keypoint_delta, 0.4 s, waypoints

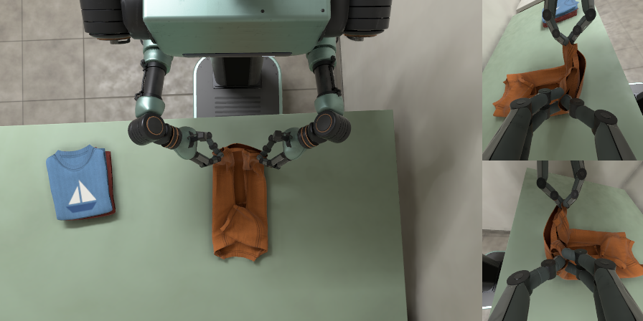R -63 1091 90, 70 69 -19, -1 -26 -97, 0, tips 0 -5 142, 12 6 145, -12 8 145. L 72 1089 82, -68 69 -26, 1 35 94, 0, tips 0 6 143, 12 -6 145, -12 -7 146. Base. Camera 1215, 1 100 6, 100 -1 0

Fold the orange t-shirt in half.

R500483454500500500500500500t500516491i500486493m500484493 L499482459501502499501502499t500493497i500505498m500507497 B500500500
